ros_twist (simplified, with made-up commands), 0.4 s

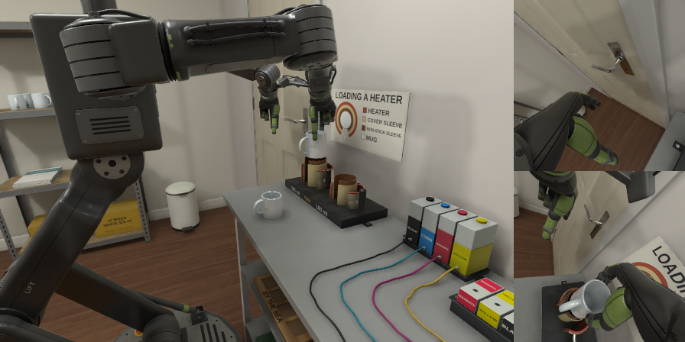R 581 89 201, 0 1 -100, 64 77 1, 60, tips 15 9 124, 24 84 126, 6 84 125, -10 43 56, -22 42 51. L 513 286 196, 0 1 -100, -41 -91 0, 93, tips 15 7 124, 24 -101 125, 6 -101 125, -10 -40 66, -21 -39 59. Base. Camera 100 -707 394, 30 90 -32, 94 -33 -5

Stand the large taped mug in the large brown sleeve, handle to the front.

right_twist: {linear: {x: 0.000, y: 0.001, z: -0.033}, angular: {x: 0.01, y: 0.00, z: 0.00}}
right_gripper: {position: 0.045}
right_thumb: {thumb_x: 0.000, thumb_y: 0.000, thumb_z: 0.000}
right_index: {index_x: 0.000, index_y: 0.000, index_z: 0.000}
right_middle: {middle_x: 0.000, middle_y: 0.000, middle_z: 0.000}
right_ring: {ring_x: 0.000, ring_y: 0.000, ring_z: 0.000}
right_little: {little_x: 0.000, little_y: 0.000, little_z: 0.000}
left_twist: {linear: {x: 0.000, y: 0.000, z: 0.000}, angular: {x: 0.00, y: 0.00, z: 0.00}}
left_gripper: {position: 0.094}
left_thumb: {thumb_x: 0.000, thumb_y: 0.000, thumb_z: 0.000}
left_index: {index_x: 0.000, index_y: 0.000, index_z: 0.000}
left_middle: {middle_x: 0.000, middle_y: 0.000, middle_z: 0.000}
left_ring: {ring_x: 0.000, ring_y: 0.000, ring_z: 0.000}
left_little: {little_x: 0.000, little_y: 0.000, little_z: 0.000}
cmd_vel: {linear: {x: 0.000, y: 0.000}, angular: {z: 0.000}}
